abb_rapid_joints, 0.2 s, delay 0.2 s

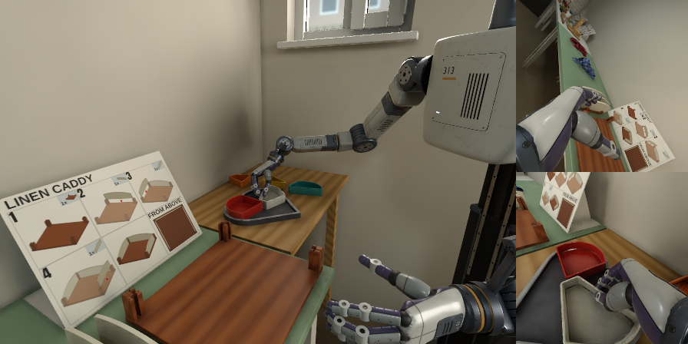R joints 2 44 3 80 75 -52 -4, 527 -428 40, 5 48 -88, 99 -11 -1, 0, tips 16 39 124, 21 55 126, 4 52 125, -13 48 121, -28 50 110. L joints -19 24 6 114 64 -10 55, 515 272 198, 67 -74 1, -74 -66 8, 96, tips 15 12 123, 21 -106 124, 4 -106 125, -13 -107 122, -28 -104 102. Torso joints 796. Base. Camera 700 582 494, -15 -93 -33, -99 16 -2
T_ROB_R: MoveAbsJ [2.4,43.9,2.9,80.3,75.0,-52.4,-4.0], vmax, fine, tool0;
T_ROB_R: g_MoveTo 0.0;
T_ROB_R: Set_thumb [15.6,39.0,124.0];
T_ROB_R: Set_index [21.1,54.9,125.5];
T_ROB_R: Set_middle [4.0,51.6,125.4];
T_ROB_R: Set_ring [-12.5,47.6,121.3];
T_ROB_R: Set_little [-27.8,50.1,109.5];
T_ROB_L: MoveAbsJ [-19.1,23.9,5.9,114.4,64.1,-10.3,54.9], vmax, fine, tool0;
T_ROB_L: g_MoveTo 96.0;
T_ROB_L: Set_thumb [15.1,12.0,123.1];
T_ROB_L: Set_index [21.1,-105.6,124.2];
T_ROB_L: Set_middle [4.0,-106.2,125.3];
T_ROB_L: Set_ring [-12.6,-106.9,121.5];
T_ROB_L: Set_little [-28.1,-104.4,102.2];
Set_torso [795.9];
Set_base [0.0,0.0,0.0];

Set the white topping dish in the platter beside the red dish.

T_ROB_R: MoveAbsJ [2.4,43.9,2.8,80.3,74.9,-52.6,-3.8], vmax, fine, tool0;
T_ROB_R: g_MoveTo 19.2;
T_ROB_R: Set_thumb [15.0,29.1,124.0];
T_ROB_R: Set_index [20.6,65.8,125.4];
T_ROB_R: Set_middle [3.8,64.4,125.4];
T_ROB_R: Set_ring [-12.6,62.4,121.3];
T_ROB_R: Set_little [-27.7,63.9,109.4];
T_ROB_L: MoveAbsJ [-19.1,23.9,6.0,114.5,64.1,-10.3,54.9], vmax, fine, tool0;
Set_base [-0.1,-0.2,0.0];
